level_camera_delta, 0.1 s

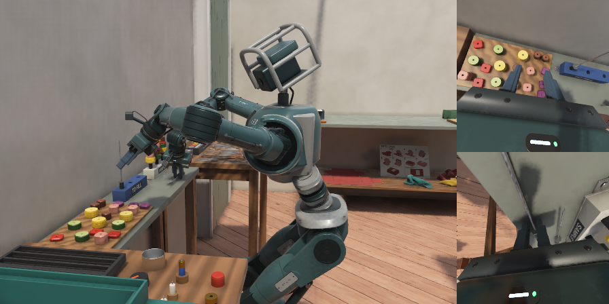R -219 465 1704, -4 88 47, -97 -14 17, 15. L -331 300 1257, -68 73 10, 15 1 99, 46. Base. Camera 1264, 0 21 98, 100 0 0

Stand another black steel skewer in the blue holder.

R500500500500500500487 B500500500
